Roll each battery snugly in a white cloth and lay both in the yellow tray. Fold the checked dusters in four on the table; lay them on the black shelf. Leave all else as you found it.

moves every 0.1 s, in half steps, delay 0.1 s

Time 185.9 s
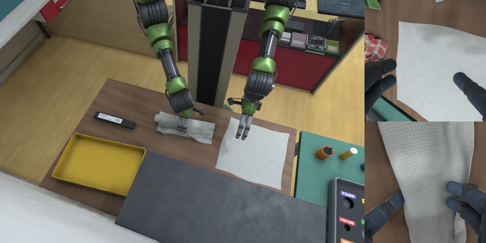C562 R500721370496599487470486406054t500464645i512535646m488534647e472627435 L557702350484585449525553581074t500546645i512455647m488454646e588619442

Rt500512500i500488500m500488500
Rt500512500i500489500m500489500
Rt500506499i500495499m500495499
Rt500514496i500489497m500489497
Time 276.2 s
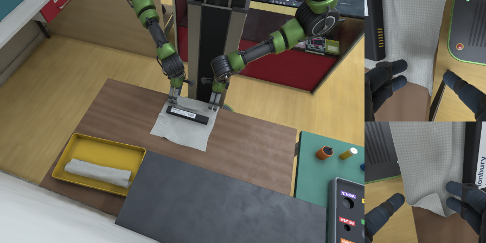C562 R489724407491596475468473409054t500464645i512535646m488535646e454621470 L535722395487593465532537587046t500532646i512469647m488469647e610621414

R504508520486500506500 L500512500
R506506520482500506500t500504499i500497500m500497500 L500510500496500500500
R506506520482500504500t500502500i500498500m500498500 L500510500
R504506516482500504500t500504500i500497500m500497500 L500510500494500502500
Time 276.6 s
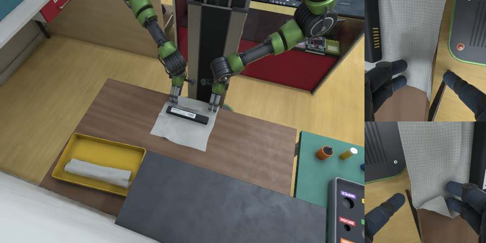C562 R490725410488594469468467411052t500465645i512534646m488534646e449620469 L535724395487592464531538587046t500532646i512469647m488469647e609621413

R504508514482500504500t500500501i500499501 L502508502494500502500
R504508512482500506500t500503500i500498500m500498500 L502508502492500504500
R504506512484500506500t500501500i500500501m500500501 L502506504492500504500
R502506512484500506500t500499500i500499500 L502506506490500504500
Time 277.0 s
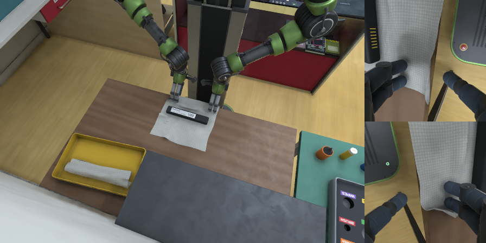C562 R491726412485590460470457415047t500468645i512532646m488532646e441619466 L535726395486591461531542586046t500532646i512469647m488469647e609621411

R502506512484500504500t500499500 L502506508488500504500m500501500
R502506512484500504500m500499500 L504506508486500504500
R504504512486500504500 L504506510484500504500
R504504510486500504500i500498500 L504504514484500506500i500501500
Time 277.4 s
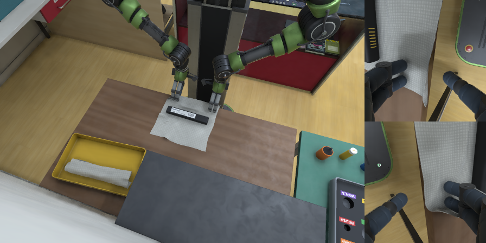C562 R491727413482586452471448419048t500468645i512532647m488532647e435618458 L536727396484588455530548583047t500532646i512468647m488468647e610621407

R504504510486500504500i500499500 L504504516482500506500
R504504508486500504500 L504504516482500506500
R504502508488500504500 L504502516484500506500t500499500
R504500506490500502500 L504502514488500506500
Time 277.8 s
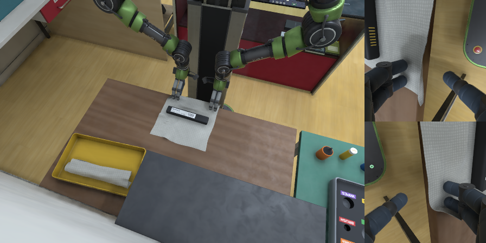C562 R491728415480581445473441424047t500468645i512531647m488532647e433619450 L536728398481582446528557577046t500532646i512469647m488469647e610621400

R502500504492500502500 L502500512490500506500
L502500508
R500500502
hold
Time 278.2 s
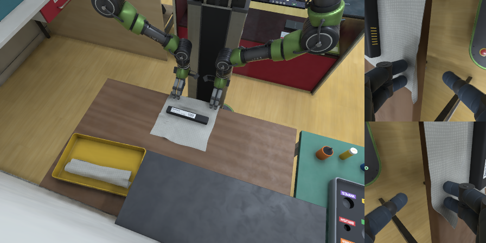C562 R492728415479578441473437427047t500468645i512531647m488531647e433619445 L537728399479578441526563574045t500531646i512469647m488469647e608621394

hold
hold
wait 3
R500496498 L500498496500502498500
R498492494 L498494492
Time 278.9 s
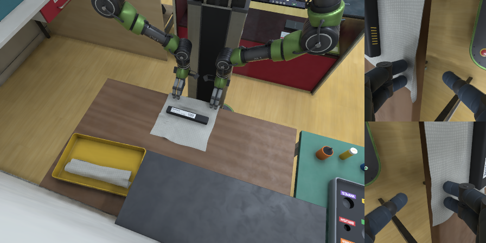C562 R492728415479578441474437427047t500468645i512531647m488531647e433619445 L537728400479578441526563573045t500531646i512469647m488469647e608621394

R496492486 L496494486
R494496478 L494496482498500500500
R494502482 L496502484
R496506488 L498506490
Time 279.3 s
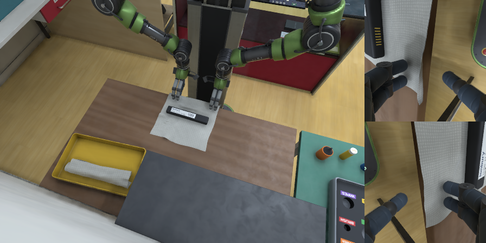C562 R491727413479578441474437427047t500468645i512531647m488531647e433619448 L536727397479578441527563573045t500531646i512469647m488469647e609621396

R498508496 L498508496
R500508500 L500508500
R502506504 L502506504
R502502508 L502502506
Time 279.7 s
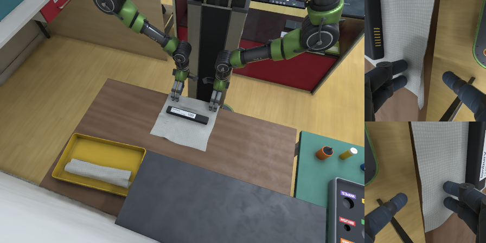C562 R491728412479578441474437427047t500468645i512531647m488531647e434619450 L536728396479577440527563573045t500531646i512469647m488469647e608621397

R504500512 L504502510
R504500514 L504500512
R504500516m500498499 L504500514
R504500514 L504500514
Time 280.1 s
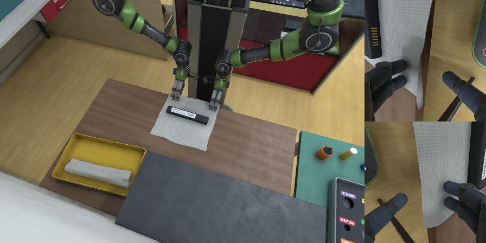C562 R491728414479577441474437427047t500468645i512532647m488532647e433619448 L536728398479577440527563573046t500531646i512468647m488468647e608621396

R504500512i500498500 Li500502499m500502499
L502498506
R502498504m500498500
Lm500502500
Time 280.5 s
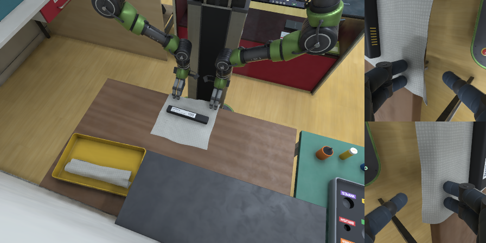C562 R492728415479578441474437427047t500468645i512531647m488531646e433619445 L537728399479577440527563573045t500531646i512469646m488469646e607621394

Lm500501500
Li500500501m500500501
hold
Ri500500499
Ri500501500
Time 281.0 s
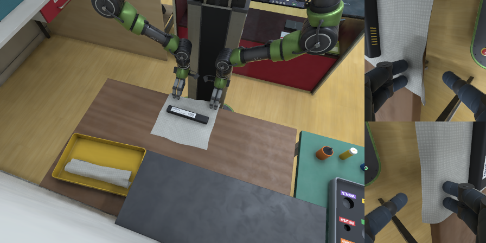C562 R492728415479578441474437427046t500468645i512531647m488530646e433619445 L537728399479577440527563573045t500531646i512470647m488470647e607621394

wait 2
R498500498 L500500500i500500499m500500499
R498498496 L498498496
R496496492 L496496492502500500500
R494494488i500499500 L494494488
R492494482t500504499i500497499m500497499 L494492484
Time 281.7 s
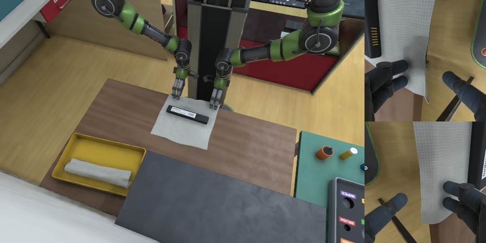C562 R491728415479578441474437427046t500468645i512531647m488530646e433619446 L536728399479578441527563573045t500531646i512470646m488470646e607621395

R492494480t500502500i500497500m500499500 L494492480t500499499
R494494480t500504500i500497500m500497500 L494494480t500495499i500502500m500502500
R494494482 L494494482t500496500
R496494486t500504500i500497500m500497500 L496494486t500496499
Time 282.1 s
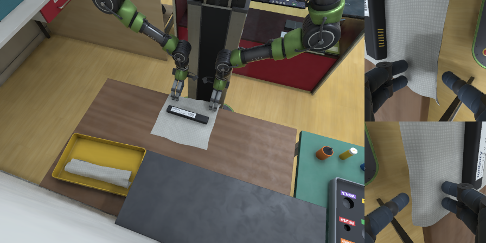C562 R490727412479578441473437427041t500470645i512529646m488528646e433619451 L535727396479578441527562573043t500530645i512470646m488470646e609621398

R498492492t500509498i500492499m500493499 L498492492t500491498i500507499m500508499
R500492496t500501500i500499500m500499500 L498492496t500498500i500504500m500504500
R500490500t500506499i500494499m500495499 L500492500t500498501i500504501m500504501
R500490502t500507499i500494499m500494499 L500490502t500503501i500503501m500503501
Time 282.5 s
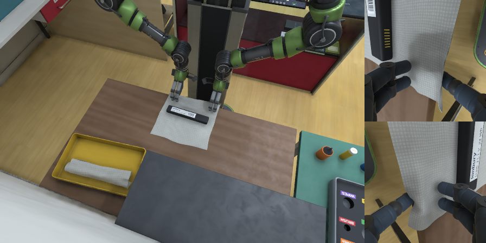C562 R490726410479578441473437427030t500477644i512524646m488523646e433619453 L535726394479578441527562573031t500523644i512475646m488475646e610621400

R500490502t500508498 L502490504t500497500i500501500m500502500
R502490504t500503500i500498500m500498500 L500490504t500493498i500504499m500504499
R502490504t500503500i500499500m500499501 L502490504t500492498i500504499m500504499
R504490504500498500500i500499500 L502492504t500499500i500502500m500503500
